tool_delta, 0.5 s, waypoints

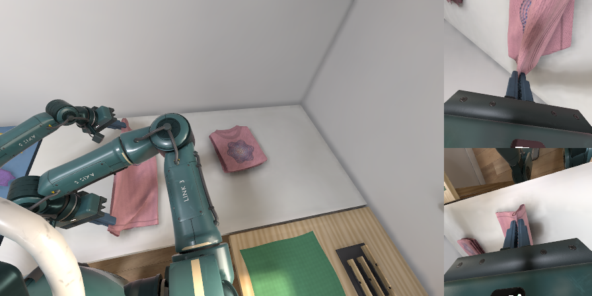R -255 599 188, 41 91 6, -89 42 -18, 3. L -327 596 547, 43 75 51, -80 57 -16, 4. Base. Camera 1444, 8 78 62, 100 -10 0

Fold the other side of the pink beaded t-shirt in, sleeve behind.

R500528508504500500497 L501531503505500498496
